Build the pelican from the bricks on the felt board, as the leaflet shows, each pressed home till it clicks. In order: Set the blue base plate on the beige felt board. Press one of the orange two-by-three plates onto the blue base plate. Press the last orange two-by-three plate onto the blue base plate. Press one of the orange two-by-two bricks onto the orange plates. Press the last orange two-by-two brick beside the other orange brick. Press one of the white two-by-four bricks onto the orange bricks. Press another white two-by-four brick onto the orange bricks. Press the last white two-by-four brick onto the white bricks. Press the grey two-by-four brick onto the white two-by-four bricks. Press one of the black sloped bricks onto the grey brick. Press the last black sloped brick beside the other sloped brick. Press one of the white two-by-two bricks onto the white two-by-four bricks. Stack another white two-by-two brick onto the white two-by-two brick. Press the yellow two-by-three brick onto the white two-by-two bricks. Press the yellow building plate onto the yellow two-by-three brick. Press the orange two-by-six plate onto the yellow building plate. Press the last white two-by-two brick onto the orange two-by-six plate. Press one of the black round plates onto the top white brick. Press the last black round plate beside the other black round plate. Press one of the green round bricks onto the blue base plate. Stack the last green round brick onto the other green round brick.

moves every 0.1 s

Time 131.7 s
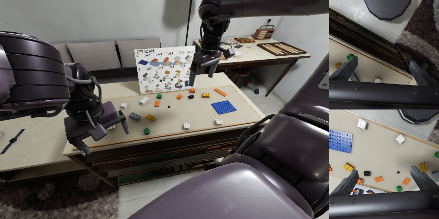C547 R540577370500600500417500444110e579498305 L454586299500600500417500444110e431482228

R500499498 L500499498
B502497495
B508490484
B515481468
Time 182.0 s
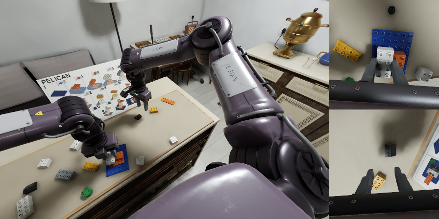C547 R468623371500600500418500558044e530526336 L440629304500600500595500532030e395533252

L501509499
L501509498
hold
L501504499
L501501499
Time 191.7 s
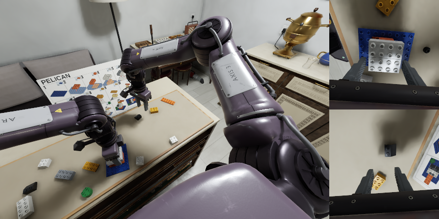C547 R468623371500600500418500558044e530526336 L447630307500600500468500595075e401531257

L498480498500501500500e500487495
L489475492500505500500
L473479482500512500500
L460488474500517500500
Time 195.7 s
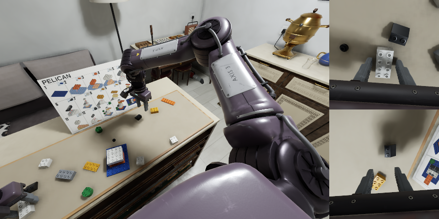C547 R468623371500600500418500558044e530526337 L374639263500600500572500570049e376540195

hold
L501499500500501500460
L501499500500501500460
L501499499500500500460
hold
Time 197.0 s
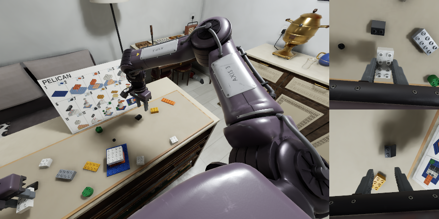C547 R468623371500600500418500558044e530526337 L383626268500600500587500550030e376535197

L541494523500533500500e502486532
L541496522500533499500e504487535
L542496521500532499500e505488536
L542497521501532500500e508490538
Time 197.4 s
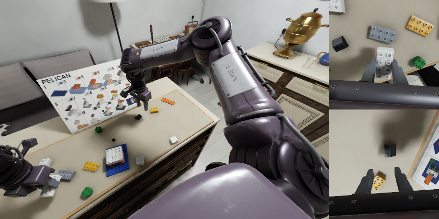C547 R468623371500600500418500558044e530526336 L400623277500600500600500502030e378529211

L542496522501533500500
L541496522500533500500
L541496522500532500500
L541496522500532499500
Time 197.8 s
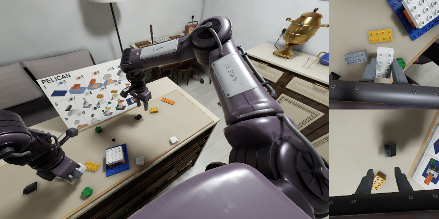C547 R468623371500600500418500558044e530526336 L418622287499600500589501454030e383525228

L541496522500532499500e521491538
L541496521500532500500e524490537
L540496521501532500500e526492535
L538496520501530500500
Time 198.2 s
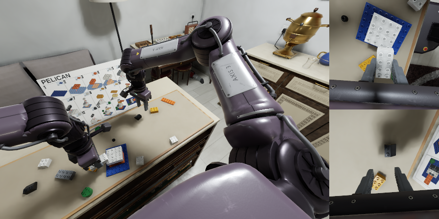C547 R468623371500600500418500558044e530526336 L436620297500600500556500417030e393521244

L530500516500524500500
L518507510500515500500
L509508504500508499500
L503504500
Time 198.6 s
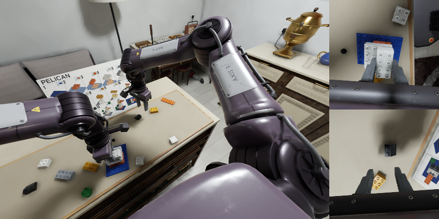C547 R468623371500600500418500558044e529526336 L445622302500600499532500405030e400521252

L500500498501500500500
L499499498
hold
L500501499
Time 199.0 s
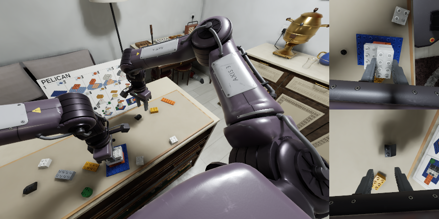C547 R468623371500600500418500558044e530526336 L445623302500600500532500405030e400521252

L501503498
L501504498
L500504498
L499503499
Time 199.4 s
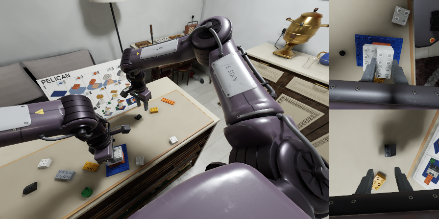C547 R468623371500600500418500558044e530526336 L446624302500600500532500405030e400522253

L497501500
hold
L501501500
L502501499
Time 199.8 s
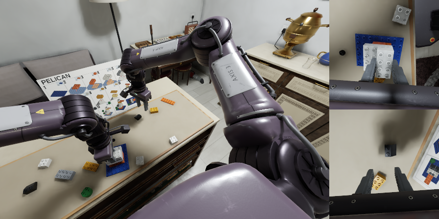C547 R468623371500600500418500558044e529526336 L445624302500600500532500405030e400522253

L500501497
L499500497
L499500499
L500504500
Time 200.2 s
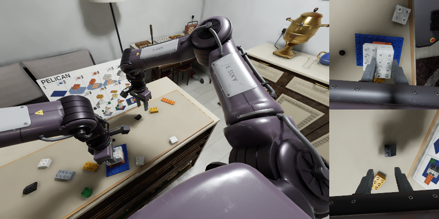C547 R468623371500600500418500558044e530526336 L445625302500600500532500405030e400522252

L500511501
L500515501
hold
L500509500
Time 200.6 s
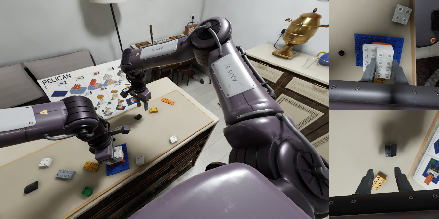C547 R467623372500600500418500558044e529526337 L445626303500600500532500405031e400523255

L500503499
L500500499
L501499499
L501499498
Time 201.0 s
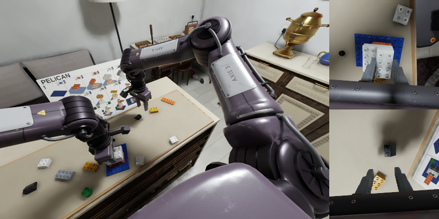C547 R468623371500600500418500558044e529526336 L445625302500600500532500405030e400522253

hold
hold
hold
hold
L499499498
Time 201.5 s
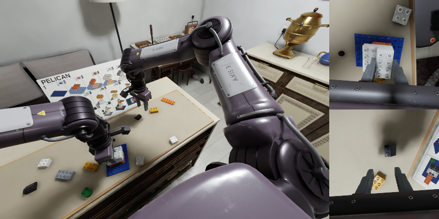C547 R468623371500600500418500558044e530526336 L445626302500600500532500405030e400523253

hold
L499499498
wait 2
L500499499500500500540
L500499499500499500540
L500499499500500500540
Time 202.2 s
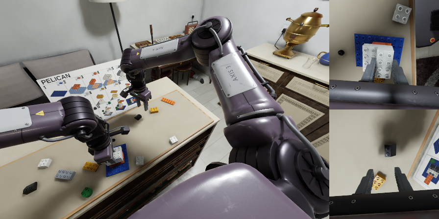C547 R468623371500600500418500558044e530526336 L445625302500600500533500406030e400523252

L501500499500500500540
L500500499500500500540
L500499498500500500537
L500499498
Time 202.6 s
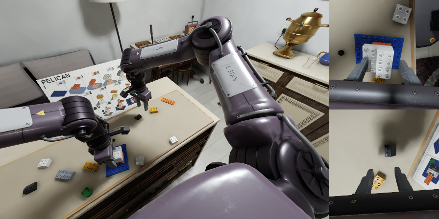C547 R468623371500600500418500558044e530526336 L445625302500600500533500405070e400523253

hold
hold
hold
L499498499
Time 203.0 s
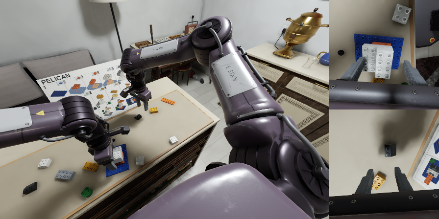C547 R468623371500600500418500558044e530526336 L445625302500600500533500405081e400523253

L496488498500497500500
L489479496500493500500
L473486491500483500500
L457499486500472500500
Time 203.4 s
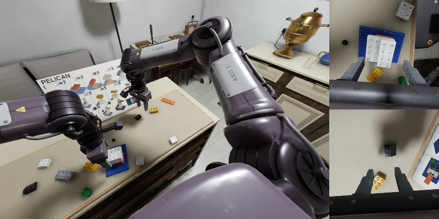C547 R467623371500600500418500558044e529526336 L439620300500600500545500411081e395520247

L449506485500467500500
L448509485500467500500e477509470
L448509485500467500500e481509471
L449508486500467500500
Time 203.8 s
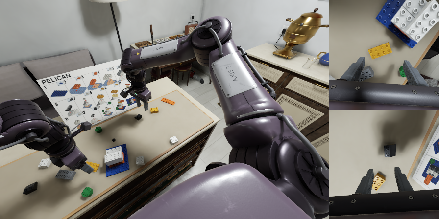C547 R468623371500600500418500558044e530526336 L417623294500600500583500444081e386525233

L450508486500468501500
L453510486500469501500
L465515489500477500500
L478519493500486500500
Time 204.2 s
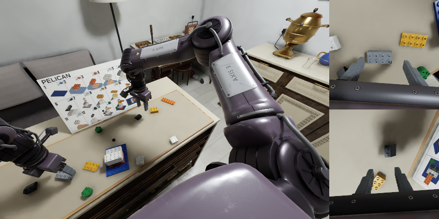C547 R468623371500600500418500558044e530526336 L397629289501600500599499485081e380530223

L491512497500494501500
L499503499
hold
hold
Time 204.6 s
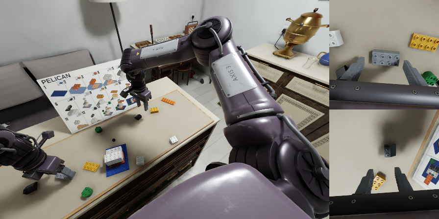C547 R468623371500600500418500558044e530526336 L394632288500600500599500490081e379532222

hold
hold
L501499500
hold
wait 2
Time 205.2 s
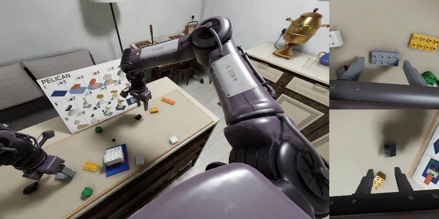C547 R468623371500600500418500558044e530526336 L394632288500600500599500490081e379532222

L503506499
L504513499
L502515499
L501512499
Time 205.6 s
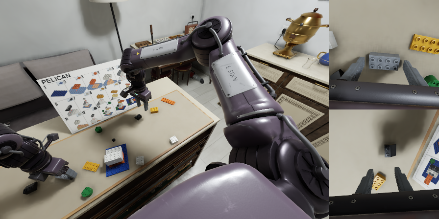C547 R468623371500600500418500558044e530526336 L395637288500600499599500490081e379534224

L501506499
hold
hold
L501499499501501500460
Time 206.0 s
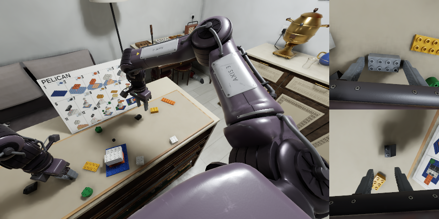C547 R468623371500600500418500558044e530526336 L395638288500600500599500489081e379535224

L501499500501501500460
L500499499500500500460
hold
L501500499500500500460
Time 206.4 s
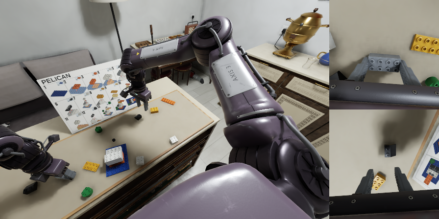C547 R468623371500600500418500558044e530526336 L395638288500600500599500489063e379535224

L501500500500500500490
L501498500500500500490
L501487500500500500490e502492501
L504475500500499500500
L515467505500496500500
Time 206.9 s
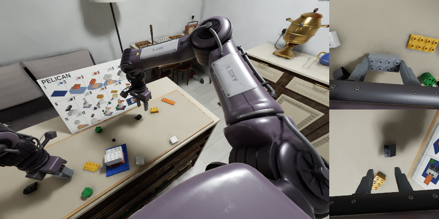C547 R468623371500600500418500558044e530526336 L397631289500600500600500491062e379532223

L528466511500493500500
L538472516500490500500
L545480519500489500500
L547485520499488500500e518490535
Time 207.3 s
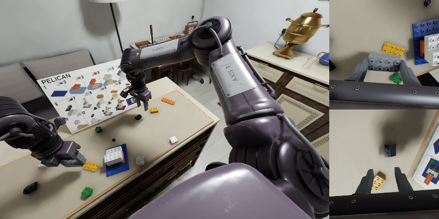C547 R468623371500600500418500558044e530526336 L413620296500600500600500506062e383528230

L547486521500487500500e524484536
L548485521500487500500e526485534
L547486519500488500500e525493533
L544492518500489500500e526493530
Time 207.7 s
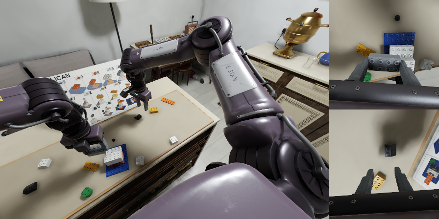C547 R468623371500600500418500558044e530526336 L434614306500600500597501524062e394522245

L538499516500490499500e527493527
L524507510500493500500
L510512504501497500500
L502509499
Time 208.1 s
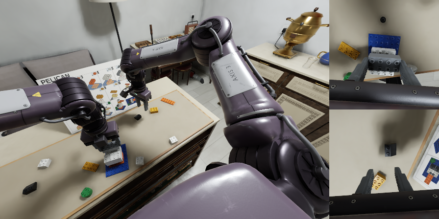C547 R468623371500600500418500558044e529526336 L442618310500600500595500533062e401521253

L499503498
hold
hold
L501506498
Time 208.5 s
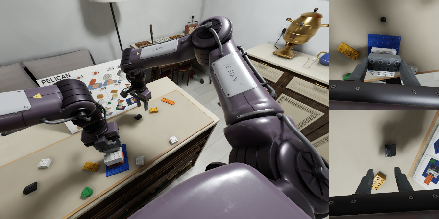C547 R468623371500600500418500558044e530526336 L442618310500600500595500532062e401522253

L501512498
L501512497
L501509497
L501507497
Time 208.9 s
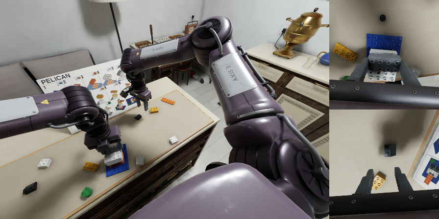C547 R468623371500600500418500558044e530526336 L443624309500600500595500532062e401524255

L501505497
L499502497
L497501497
L496501497
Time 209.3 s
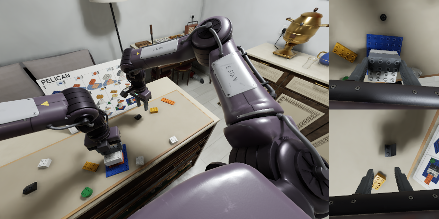C547 R468623371500600500418500558044e529526336 L442624309500600500595500532062e400525255

L497501498
L500501499
L502501500
L502508498
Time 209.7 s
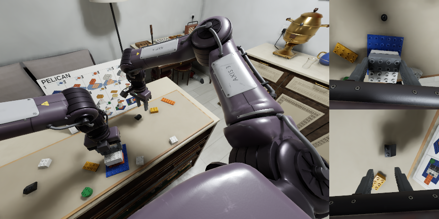C547 R468623371500600500418500558044e530526336 L442625309500600500595500532062e400525255

L502514497
L502515496
L501511496
L501506498
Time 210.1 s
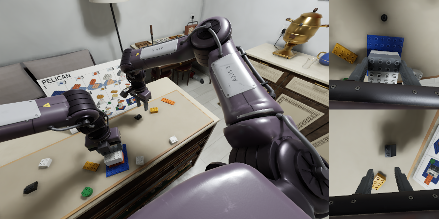C547 R467623371500600500418500558044e529526337 L442626309499600501595500533063e400526255

L501500499
L501499500
hold
hold
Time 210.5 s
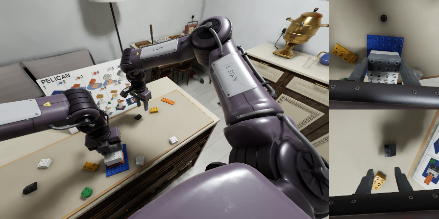C547 R468623371500600500418500558044e530526336 L442625309499600500595500532062e401526255

hold
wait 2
L499499498
hold
hold
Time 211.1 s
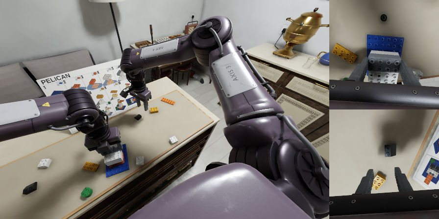C547 R468623371500600500418500558044e530526336 L442625309500600500595500532062e400526255

hold
R500499498500500500483 L500499498500500500513
hold
hold
hold
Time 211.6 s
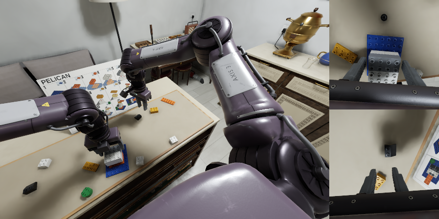C547 R468623371500600500418500558027e530526336 L442625309500600500595500532075e400526255

L500500499
hold
R497504497 L500493499500499500500
R490512492 L499480498
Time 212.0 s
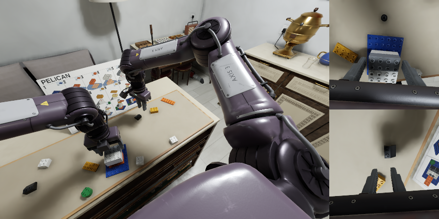C547 R466624370500600500418500558027e529526336 L442623309500600500594500533075e400525254

R484518488 L488475493500492500500
R483520486 L471481485500480500500e482492476
R486515489 L459491480500472499500e476499470
R493506494 L454501478500469500500e474507469
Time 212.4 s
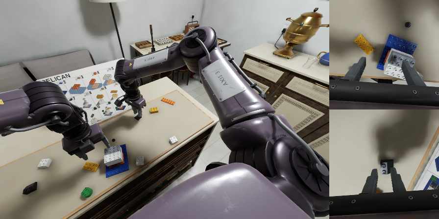C547 R460632366500600500418500558027e523531336 L429617303500600500579500561075e393522245

L453507477500468500500e476510469
L454508477500468500500
L455507478500468500500
L455507478500468500500
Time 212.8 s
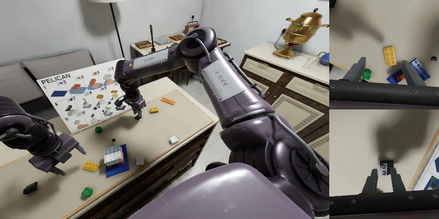C547 R460632366500600500418500558027e523531336 L408620294501600501541499591075e383527229

L454508478499468501500
L454508478499468501500
L454507479500468500500e492509474
L454507479500468500500e494508476
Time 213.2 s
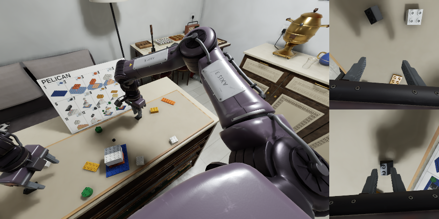C547 R460632366500600500418500558027e523531336 L390624285500600500499500600075e378532216

L455507479500468501500e495509479
L456508478500469501500e496510481
L463511482500474500500
L476517488500483500500
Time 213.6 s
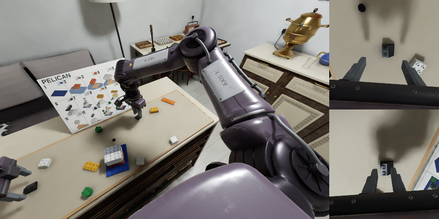C547 R460632366500600500418500558027e524531337 L370629276501600500452500588075e376536206

L488515494500491501500
L496507498
hold
L503498499500500500500
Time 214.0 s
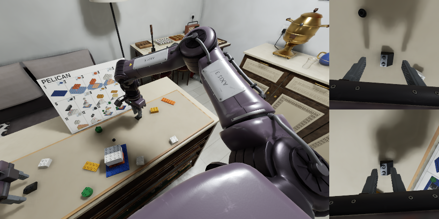C547 R460632366500600500418500558027e523531336 L368632275500600500447500585075e376538205

hold
L501499500
hold
hold
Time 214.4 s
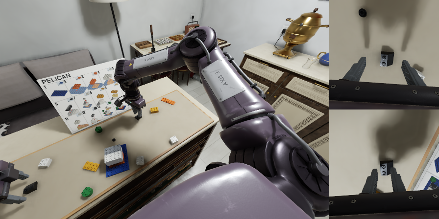C547 R460632366500600500418500558027e524531336 L368632275500600500447500585075e376538206

hold
L502499499
R503500500 L503499500
L503498501
hold
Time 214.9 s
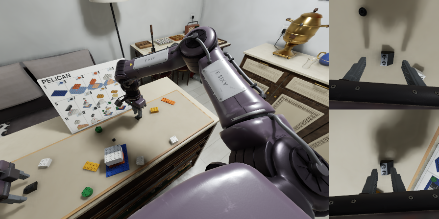C547 R461632366500600500418500558027e524531337 L368632276500600500447500585075e376538206

hold
hold
R502500499500503500500
R502502500500506500500
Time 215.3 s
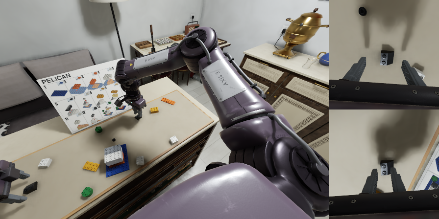C547 R461632366500600500420500560027e524531337 L368632276500600500447500585075e376538206

R502506500500505500500
R502509499
R501506499
hold
